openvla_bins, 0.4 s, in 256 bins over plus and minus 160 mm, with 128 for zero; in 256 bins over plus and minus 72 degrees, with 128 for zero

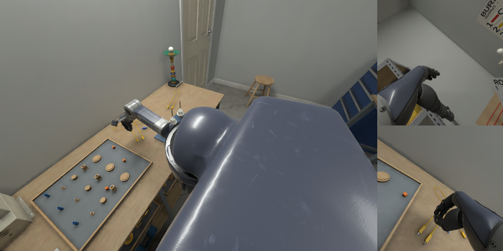R -365 20 822, -1 69 72, -81 -43 40, 0, tips 15 38 124, 24 53 125, 6 51 125, -10 42 56, -22 42 51. L -500 506 -31, -56 83 7, 58 33 74, 96, tips 15 12 123, 21 -106 124, 4 -106 125, -13 -107 122, -28 -104 102. Base. Head -70 46. Camera 721, 0 -69 -72

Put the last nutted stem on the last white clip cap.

170 108 120 128 107 108 0 129 129 128 128 127 127 128 127 128 128 128 128 128 128 128 128 128 128 128 128 128 255 128 128 128 128 128 128 128 128 128 128 128 128 128 128 128 128 128 128 128 128
